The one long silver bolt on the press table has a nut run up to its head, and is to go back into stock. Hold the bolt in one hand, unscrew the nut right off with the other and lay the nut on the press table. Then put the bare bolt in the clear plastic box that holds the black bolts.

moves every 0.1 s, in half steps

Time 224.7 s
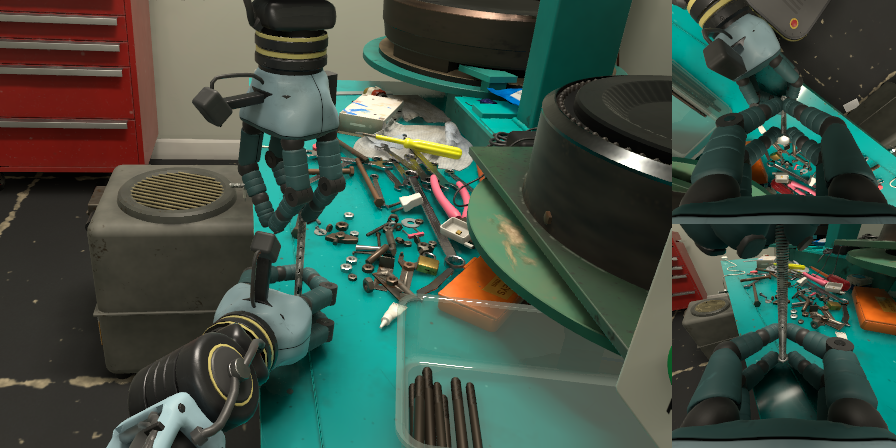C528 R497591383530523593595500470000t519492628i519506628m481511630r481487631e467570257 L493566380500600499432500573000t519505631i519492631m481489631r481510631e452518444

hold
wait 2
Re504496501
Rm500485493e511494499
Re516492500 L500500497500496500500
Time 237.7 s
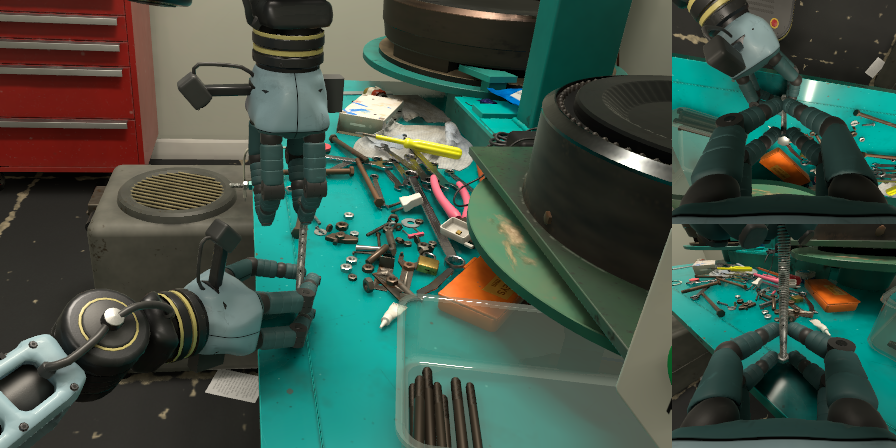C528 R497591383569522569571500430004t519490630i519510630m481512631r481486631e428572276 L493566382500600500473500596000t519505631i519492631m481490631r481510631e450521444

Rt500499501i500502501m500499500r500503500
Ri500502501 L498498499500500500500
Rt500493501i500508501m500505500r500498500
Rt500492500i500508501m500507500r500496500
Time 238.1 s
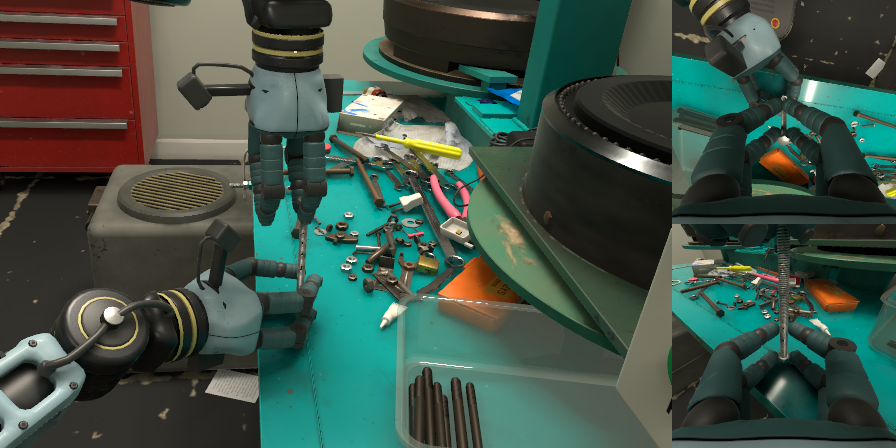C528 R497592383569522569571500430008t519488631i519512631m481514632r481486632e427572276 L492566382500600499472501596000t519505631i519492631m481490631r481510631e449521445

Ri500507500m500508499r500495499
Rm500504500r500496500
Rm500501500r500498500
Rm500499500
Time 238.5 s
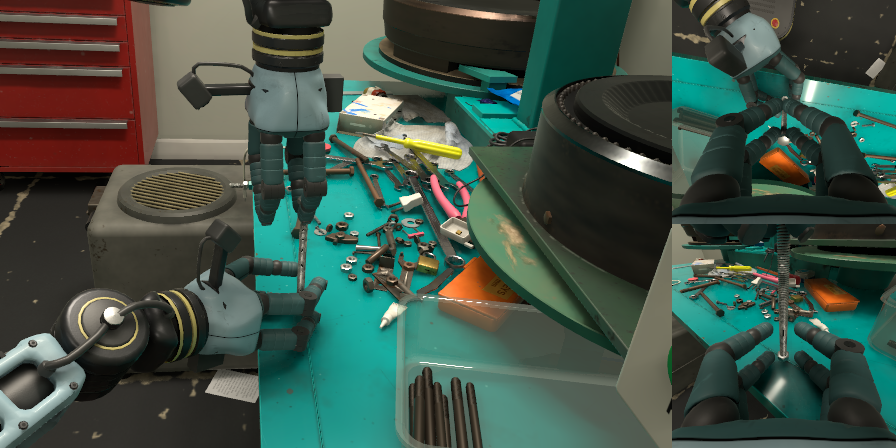C528 R497592383569522569571500430021t519481631i519519631m481520631r481481631e427572276 L493566382500600499473501596000t519505631i519492631m481490631r481510631e449521445

L498500499500506500500
R498498499500496500500 L498500503500542500500
R500498497500492500500 L498500512501586498500
R500498497500490500500 L499498517501624498500
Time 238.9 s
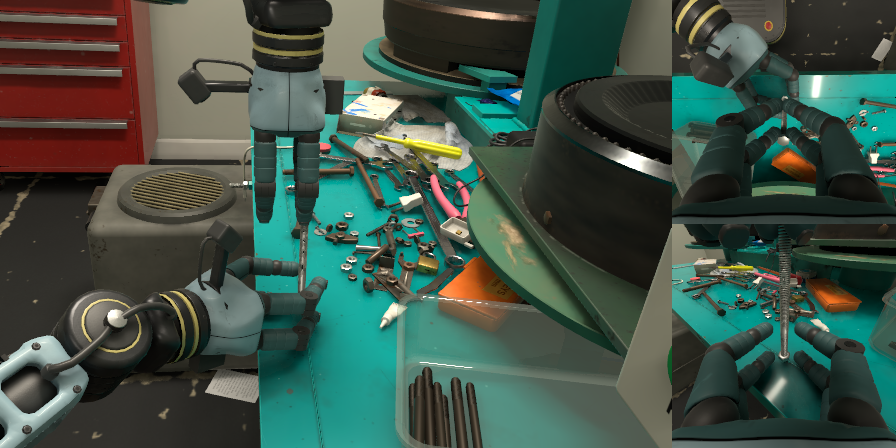C528 R497592383568522570572500431021t519481631i519519631m481519631r481481631e428572275 L492566383500600499490501599000t519505631i519492631m481490631r481510631e449521445

R500498497500488500500 L502498520501642498500
R500498497500488500500 L507498521503650500500
R500500497500488500500 L511498519503652500500e493486505
R500498497500488500500 L516498515503652500500
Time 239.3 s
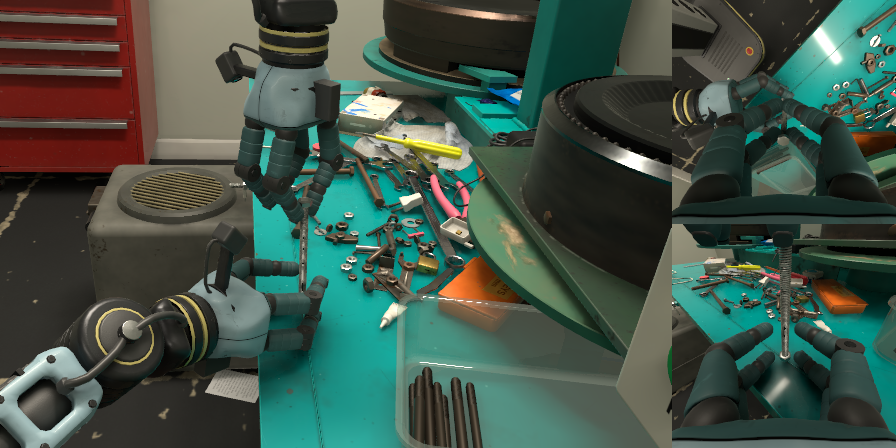C528 R497592383563522575577500436021t519481631i519519631m481519631r481481631e432573272 L494566387500600500571500571000t519505631i519492631m481490631r481510631e447519446

R498500496500488500500 L520498511500652500500
R500498497500488500500 L521498506500654500500
R500500497500488500500 L522498502501654498500
R500498497501486498500 L521498496501654498500
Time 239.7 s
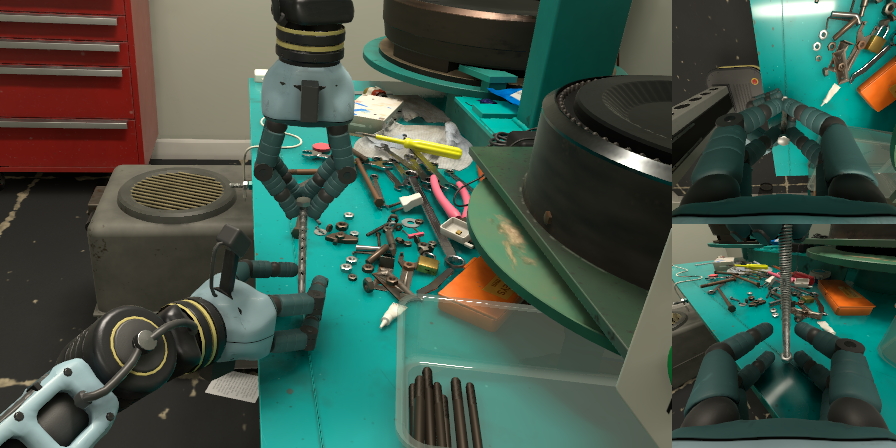C528 R497592383558523579581500441021t519481631i519519631m481519631r481481631e438574269 L497566388500600500600500495000t519505631i519492631m481490631r481510631e448518446

R500498497501486498500 L522498492501652498500
R500498497500486500500 L520498485501652498500
R498500499500488500500 L517498482501652498500
R498498499500488500500 L512498479501654498500
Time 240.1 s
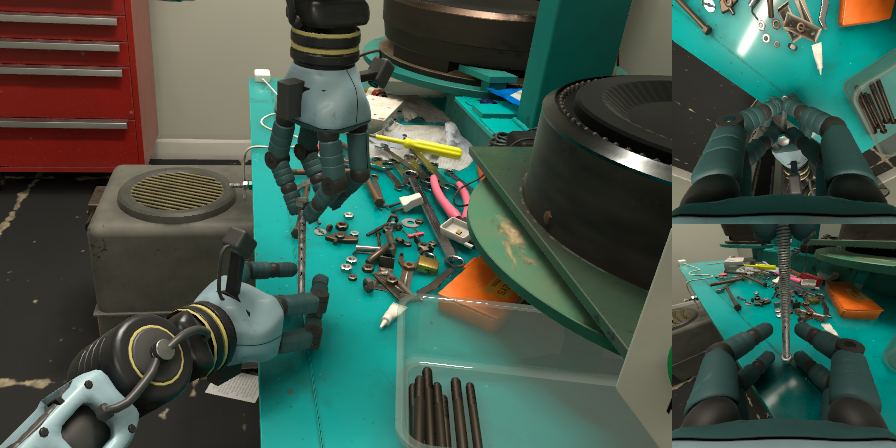C528 R497591383552522582584500446021t519481631i519519631m481519631r481481631e444575265 L500566387500600500572500430000t519505631i519492631m481490631r481510631e451520444

R500500497500488500500 L510498478501654498500e522498492
R500498497502488501500 L504500475500654500500
R500498497500488500500 L500500474500652500500
R500500497500486500500 L494498475500652500500
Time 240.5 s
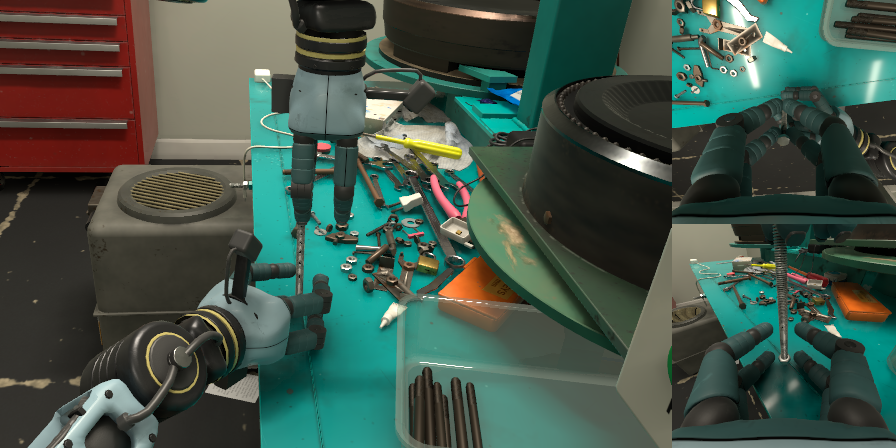C528 R497591383546522586588500452021t519481631i519519631m481519631r481481631e450574263 L502566383501600500486500401000t519505631i519492631m481490631r481510631e455520443

R498498499500486500500 L490498474500652500500
R500498497500488500500 L486498479501652498500
R500498497500488500500 L482498481501654498500
R500500497500488500500 L478498485500654500500
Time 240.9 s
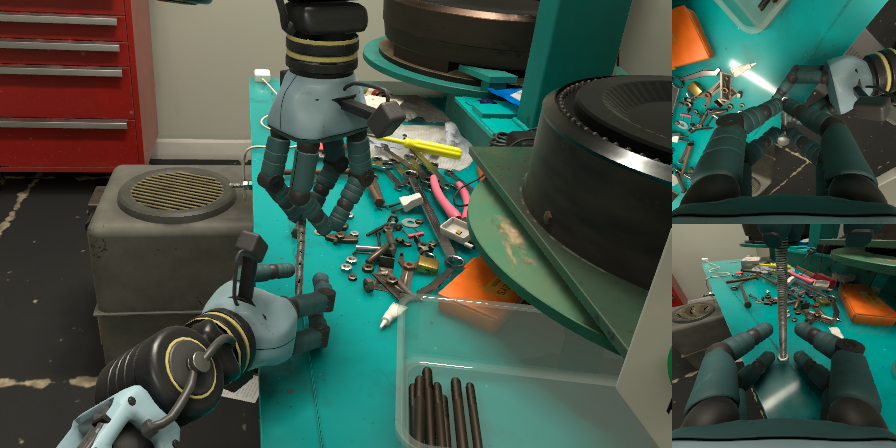C528 R497591383541522588591500458021t519481631i519519631m481519631r481481631e456573260 L500566380501600500424501435000t519505631i519492631m481490631r481510631e456520442

R500500497500486500500 L476498488500654500500
R500498497500486500500 L475500493502652501500
R500498497500488500500 L474500497502652501500
R500500497500488500500 L475500503502652501500
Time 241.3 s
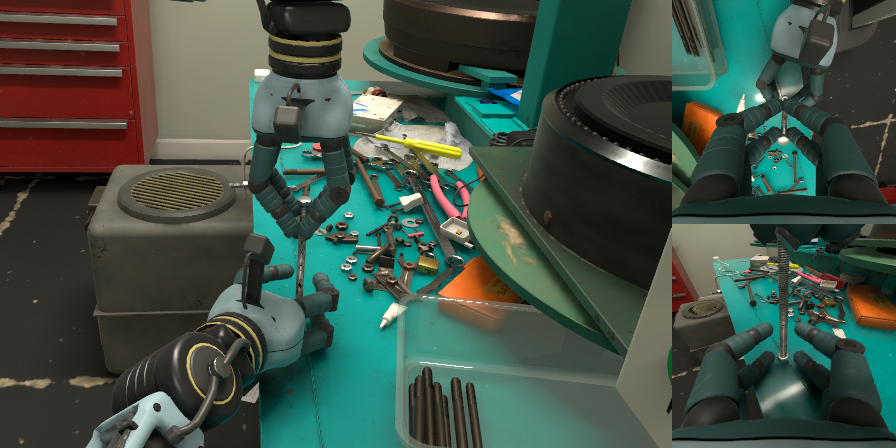C528 R497591383534522591594500465021t519481631i519519631m481519631r481481631e462571258 L496566379501600500403501522000t519505631i519492631m481490631r481510631e455519443

R498498499500488500500 L477498507500648500500
L482498506500612500500
L489498504500566500500
R500500497
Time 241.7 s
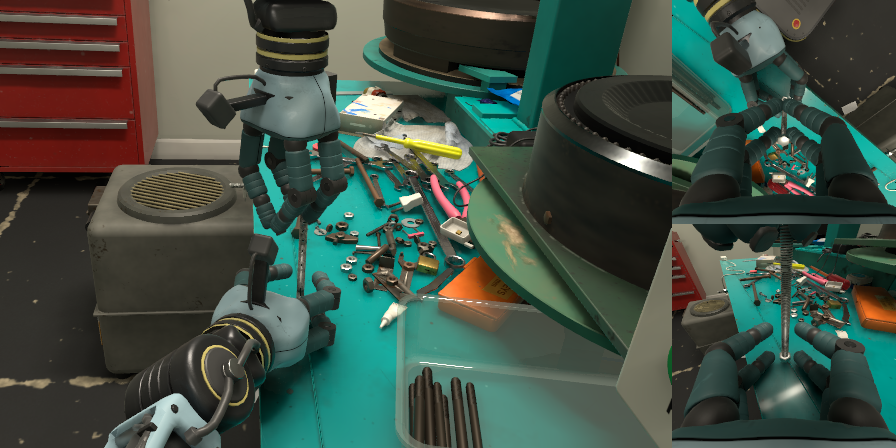C528 R497591383530523593595500469021t519481631i519519631m481519631r481481631e467570257 L494566380500600499430501572000t519505631i519492631m481490631r481510631e452518444

hold
hold
hold
hold
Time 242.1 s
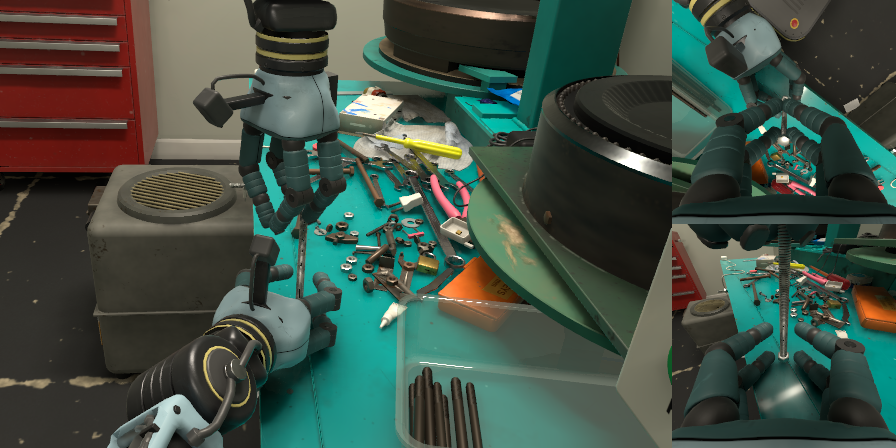C528 R497592383530523593595500469021t519481631i519519631m481519631r481481631e467570257 L494566380500600499432501573000t519505631i519492631m481490631r481510631e452518444

hold
Rt500505500i500496500m500495500r500505500
Ri500495500
Rt500505500m500495500r500505500
Rt500504500i500495500m500496500r500504500
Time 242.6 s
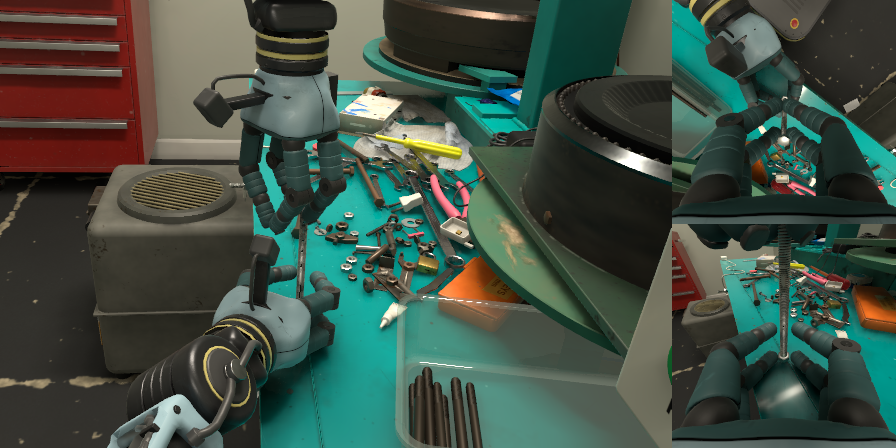C528 R497592383530523593595500469013t519486631i519515631m481515631r481486631e467570257 L494566380500600499432501573000t519505631i519492631m481490631r481510631e452518444

Rt500503499i500495498m500495498r500505498
Rt500506497i500490496m500490496r500511496
Rt500509496i500486494m500485493r500516493
Rm500485494
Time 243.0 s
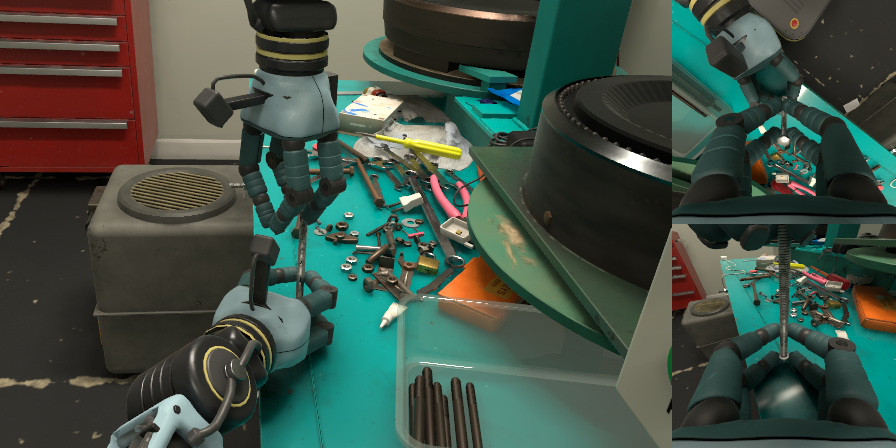C528 R497592383530523593595500469001t519491629i519508629m481512630r481488631e467570257 L494566380500600499432501573000t519505631i519492631m481490631r481510631e452518444

Rm500485494r500516493
Rt500504498
Ri500492496
Rm500486494r500515493e508496499 Li500504498
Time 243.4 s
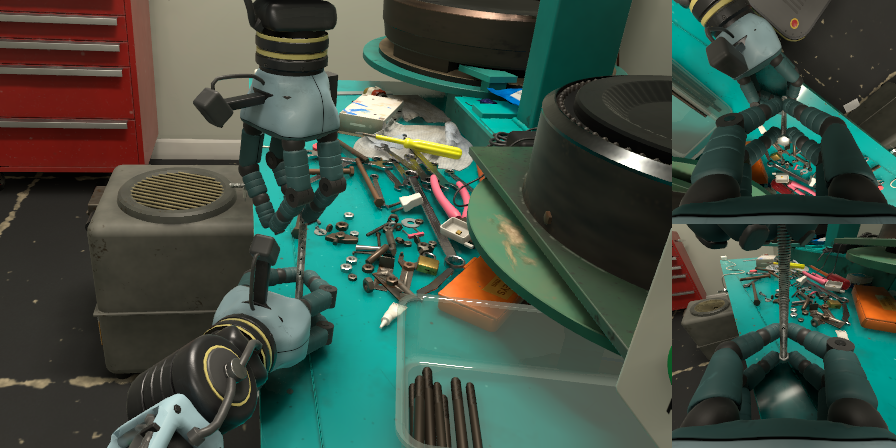C528 R497592383530523593595500469000t519492629i519507629m481512630r481488631e467570257 L494566380500600499432501573000t519505631i519492631m481490631r481510631e452518444

Re517494498
Rr500516493 L500498497500486500500e503494500
R497498498501504498500 L505500494500446500500
R498498499501508498500 L513498490500402500500
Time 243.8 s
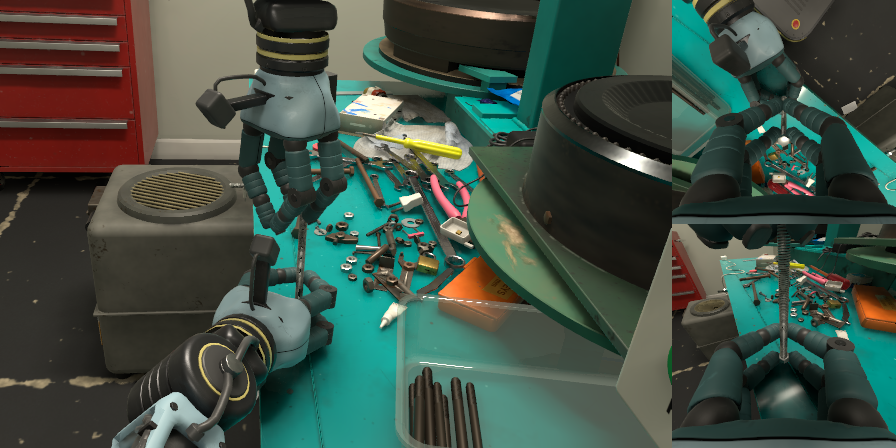C528 R497592383530523592595500469000t519492629i519507629m481512630r481488631e469569257 L494566380500600499426501568000t519505631i519492630m481490631r481510631e452518444

R497498500501510498500 L519498489500370500500
R497498500502512501500m500485493 L520498491500354500500
R498498499500512500500 L522500495500348500500
R497498498500512500500t500503499i500492496 L523498500500348500500i500503499
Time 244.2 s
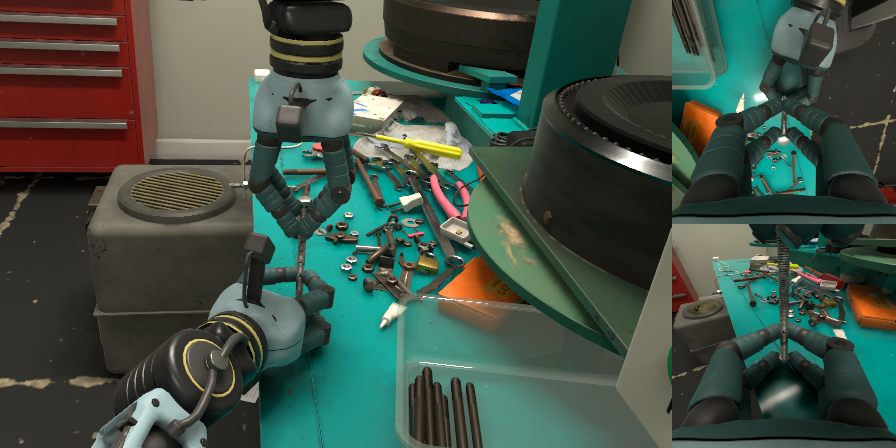C528 R497592384536523591593500463000t519493628i519507629m481512630r481488631e464571259 L497566379500600500400500501000t519505631i519492630m481490631r481510631e455519443

R497498498501512498500 L521498506500348500500
R497498498503512500500 L518498509500348500500
R497500498503514500500i500494497m500486494r500515493 L516498515501348498500e498498503
R497498498501514498500 L512498517501346498500e493496505
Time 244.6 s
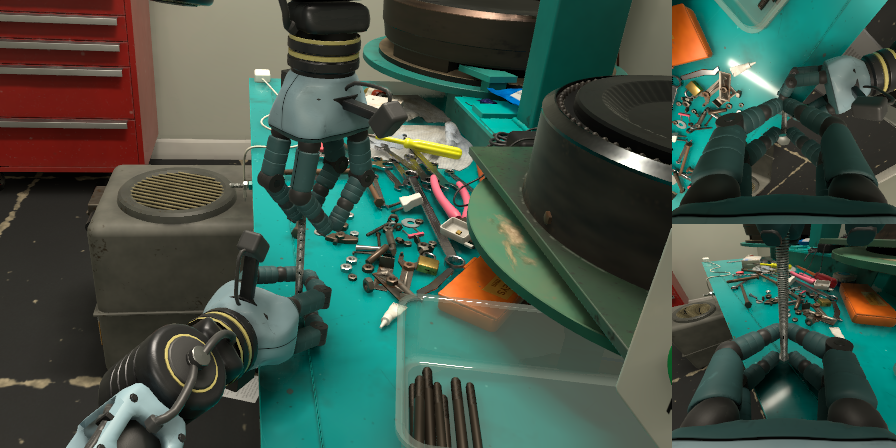C528 R497592384541523588590500457000t519493628i519506628m481512630r481488631e458573260 L500566380500600500432500427000t519505631i519492631m481490631r481510631e456520442

R497498498501514498500t500501499i500495497m500487494r500514493 L509498520501346498500e489494507
R497498498500512500500t500501500r500514494 L504498521498346499500
R497500498500512500500t500502499r500513494 L500500523498348499500
R497500498500512500500t500503499i500495498m500486494r500514494e469506513 L494500521500348500500
